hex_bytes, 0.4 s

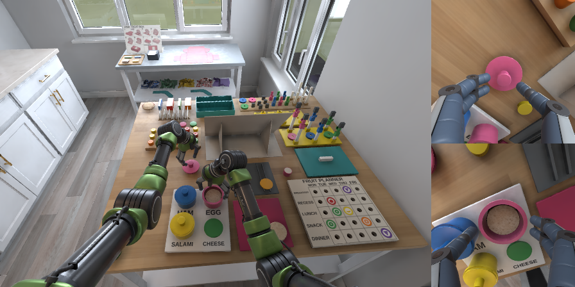R -10 746 454, 0 100 0, 96 0 -29, 90, tips 0 -54 145, 12 53 146, -12 53 146. L -129 756 641, 0 100 0, 74 0 67, 44, tips 0 31 145, 12 -30 147, -12 -30 147. Base. Camera 1691, 0 71 70, 100 0 0

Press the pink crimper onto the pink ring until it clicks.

73DB7F7767FD8079495B780082C8008007D87FF8007D57FF8137F799D800800800B1F8007CA7FA80083F7FF80082F801800800800
